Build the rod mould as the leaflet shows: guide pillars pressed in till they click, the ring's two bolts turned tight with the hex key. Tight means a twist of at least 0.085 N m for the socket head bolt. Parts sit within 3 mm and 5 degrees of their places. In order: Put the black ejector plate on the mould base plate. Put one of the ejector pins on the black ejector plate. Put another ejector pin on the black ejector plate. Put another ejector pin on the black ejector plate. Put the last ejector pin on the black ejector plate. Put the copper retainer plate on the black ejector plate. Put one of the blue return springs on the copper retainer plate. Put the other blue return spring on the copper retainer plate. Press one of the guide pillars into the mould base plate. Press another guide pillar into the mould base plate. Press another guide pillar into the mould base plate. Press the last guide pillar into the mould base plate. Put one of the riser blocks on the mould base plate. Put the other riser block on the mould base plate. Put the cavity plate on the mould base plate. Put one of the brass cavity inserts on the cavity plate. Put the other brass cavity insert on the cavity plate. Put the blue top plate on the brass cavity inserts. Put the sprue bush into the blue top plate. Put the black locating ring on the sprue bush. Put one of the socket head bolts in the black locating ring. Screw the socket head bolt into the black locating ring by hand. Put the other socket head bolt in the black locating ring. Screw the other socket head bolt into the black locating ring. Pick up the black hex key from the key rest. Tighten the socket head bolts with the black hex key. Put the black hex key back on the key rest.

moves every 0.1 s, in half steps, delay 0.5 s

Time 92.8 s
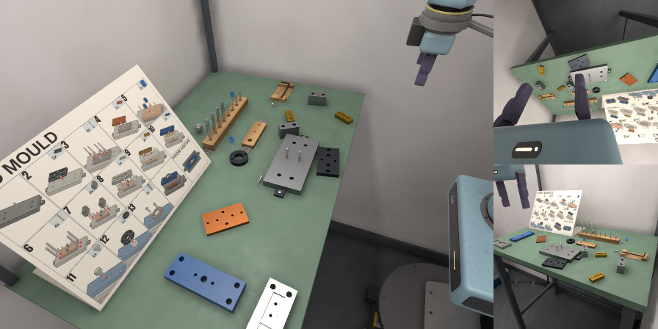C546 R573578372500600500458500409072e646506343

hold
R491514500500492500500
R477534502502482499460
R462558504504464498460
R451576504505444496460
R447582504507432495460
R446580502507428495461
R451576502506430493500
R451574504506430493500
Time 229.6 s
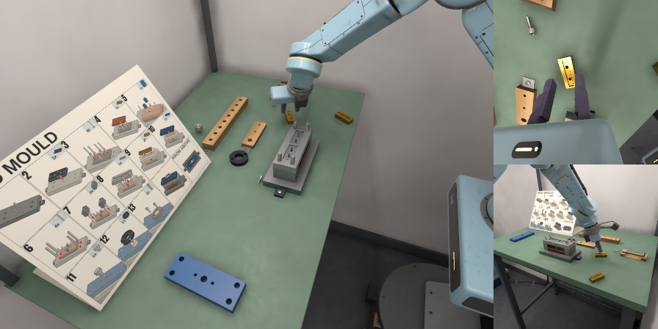C546 R527636439497594535600500508031e585539390

R498520505
R499510503
R498504501
hold
hold
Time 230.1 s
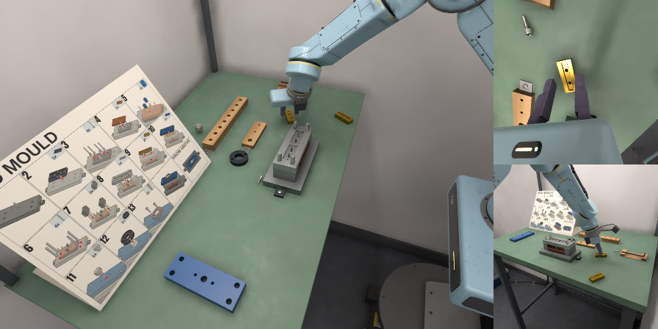C546 R527640440497594535600500508031e584540391

R500500500500500500469
hold
hold
hold
hold
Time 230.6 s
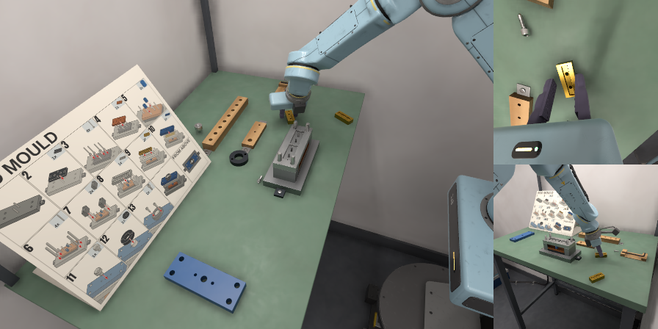C546 R527642440497594535600500508031e583542392

hold
R500474500
R500444500
R502414495500506500500
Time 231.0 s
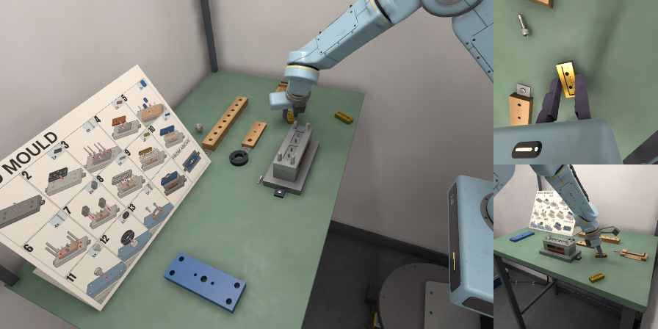C546 R527642440497594535600500508022e583542392

R501396487500514500500
R499390468500520500500
R500400445500526500500
R498426422500528500500
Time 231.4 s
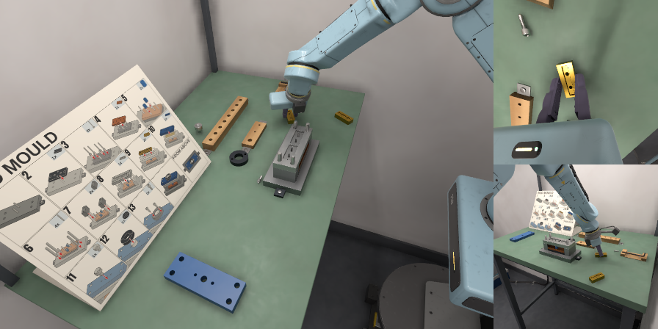C546 R527640440497594535600500508022e584541391

R498452400500530500500
R498480387499532498500
R497500383499530498500
R497524390500526500500
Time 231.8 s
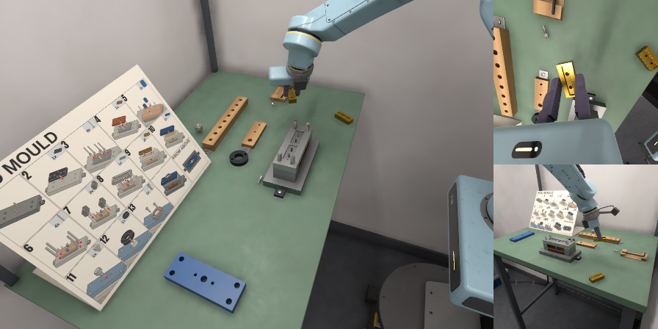C546 R527618437500594535600501499022e590532385

R498544400500524500500
R499556437500516500500
R498558475500508500500
R500540496
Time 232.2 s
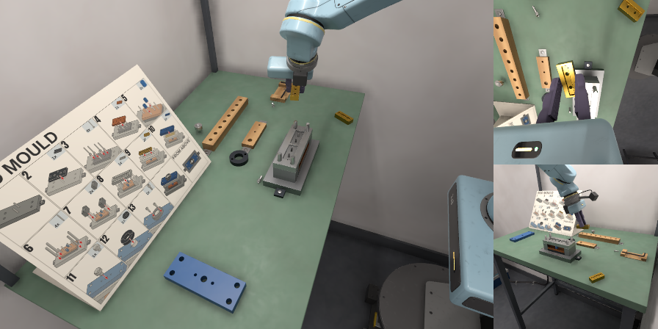C546 R527607416507594534597501476022e591525371

R499518498
hold
hold
hold
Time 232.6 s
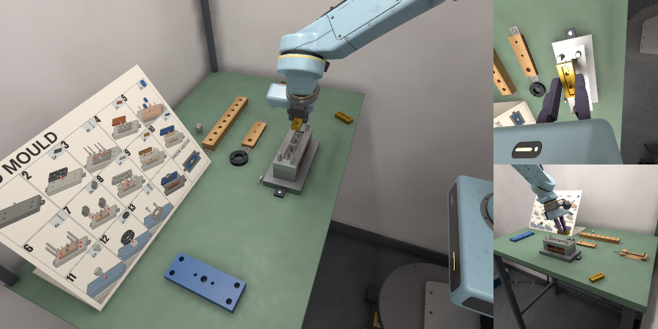C546 R526615396513594533592502460022e587526363

hold
hold
hold
hold
